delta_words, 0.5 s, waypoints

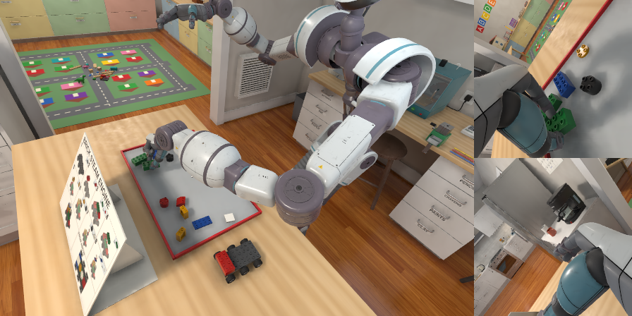R -219 327 1140, -26 25 -93, -95 9 29, 119, tips 21 -14 152, 30 130 154, 6 130 155. L -270 731 736, -34 93 -13, 49 5 -87, 12, tips 21 -34 153, 23 -81 155, 9 -54 89. Base. Camera 783, 7 67 74, 99 -10 0

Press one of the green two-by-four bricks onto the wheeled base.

R right 1t500500500 L right 77 up 71 near 78 ccw 1 close 12t502482495i503517495m500500494 B500500500
